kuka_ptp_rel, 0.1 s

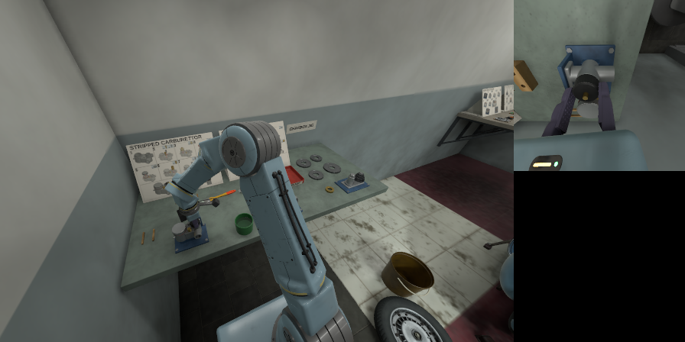R joints -7 33 26 108 -34 51 -71, 493 215 902, 1 0 -100, -98 -21 -1, 36. Torso joints 465. Camera 21 151 1468, 74 -31 -60, -38 -92 0

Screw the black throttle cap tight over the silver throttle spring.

PTP_REL {A1 -2.22, A2 -0.34, A3 -2.69, A4 -0.09, A5 2.41, A6 -0.71, A7 10.13}
GRIP(0.4)
